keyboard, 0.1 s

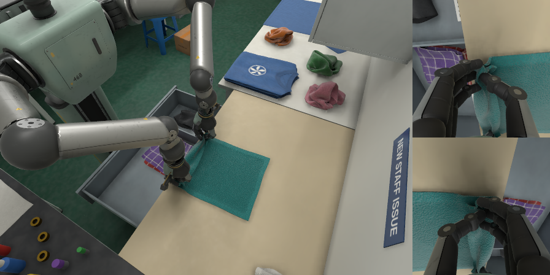R -137 778 369, -5 100 4, -94 -6 34, 0, tips 0 -1 140, 23 2 143, 0 10 146, -23 2 143. L -40 777 574, -7 100 3, 78 7 -62, 3, tips 0 7 142, 23 -7 144, 0 -14 147, -23 -5 144. Base. Camera 1592, -4 81 59, 100 4 0

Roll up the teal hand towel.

R> a1 r2 w1 e1 L> r2 q1 x3
